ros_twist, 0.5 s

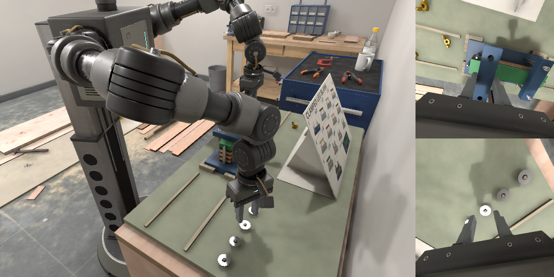R 534 -399 77, 0 0 -100, -81 -58 0, 40. L 539 23 196, 0 0 -100, -42 -91 0, 34. Base. Camera 498 -843 600, -12 83 -54, 99 13 -2

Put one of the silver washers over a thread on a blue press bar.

right_twist: {linear: {x: -0.004, y: 0.003, z: -0.036}, angular: {x: 0.00, y: 0.00, z: 0.00}}
right_gripper: {position: 0.040}
left_twist: {linear: {x: -0.002, y: 0.005, z: -0.025}, angular: {x: 0.00, y: 0.00, z: 0.02}}
left_gripper: {position: 0.000}
cmd_vel: {linear: {x: 0.000, y: 0.000}, angular: {z: 0.000}}
